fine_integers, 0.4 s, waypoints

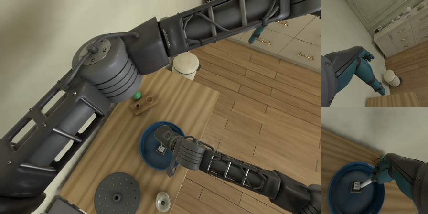R 323 39 930, 1 0 -100, 53 85 1, 0, tips 14 45 124, 24 51 125, 7 53 126, -10 41 60. L 681 -135 1271, 18 2 -98, -98 -5 -19, 96, tips 15 12 123, 21 -106 124, 4 -106 125, -13 -107 122. Base. Camera 214 16 1615, 35 10 -93, 29 -96 0
32311,3874,93048,8567,30157,92,0,1440,4481,12380,2381,5142,12547,652,5336,12571,-1022,4139,6017,68067,-13542,127079,-21744,20619,-1868,9600,1507,1201,12308,2110,-10567,12423,398,-10621,12529,-1254,-10690,12154,0,0,0

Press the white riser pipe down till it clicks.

31986,3535,92169,8579,30193,-116,0,1635,5431,12014,2262,4548,12365,627,4773,12269,-1023,4268,5621,68004,-13540,127043,-21734,20649,-1846,9600,1503,1199,12308,2112,-10567,12423,398,-10621,12530,-1256,-10690,12154,-9,2,0
